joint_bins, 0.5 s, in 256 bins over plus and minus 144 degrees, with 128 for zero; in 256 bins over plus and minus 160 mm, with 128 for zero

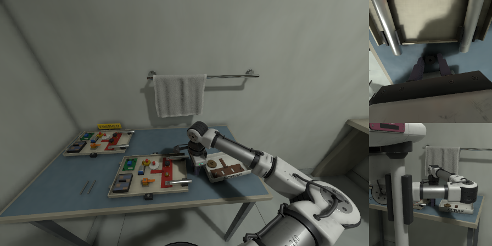R joints 74 90 -83 126 94 -96 -50, 621 -78 7, 0 0 -100, 98 20 0, 34. Torso joints 481. Base. Camera 258 -5 519, 83 -5 -56, -6 -100 0

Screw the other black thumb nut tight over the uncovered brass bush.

128 128 128 128 128 128 128 27 128 128 128 128
